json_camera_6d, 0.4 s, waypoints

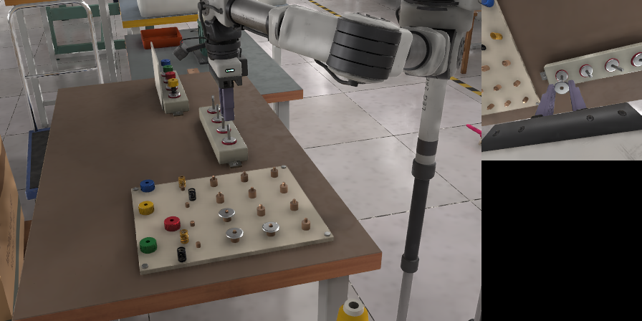R -28 -102 1146, 5 89 46, -23 -43 87, 26. Base. Camera 527, -4 -89 -46
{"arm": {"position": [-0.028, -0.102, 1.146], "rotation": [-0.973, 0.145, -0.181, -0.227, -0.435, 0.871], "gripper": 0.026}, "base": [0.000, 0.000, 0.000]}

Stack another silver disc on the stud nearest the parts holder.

{"arm": {"position": [-0.028, -0.099, 1.148], "rotation": [-0.973, 0.145, -0.182, -0.228, -0.436, 0.871], "gripper": 0.021}, "base": [0.000, 0.000, 0.000]}
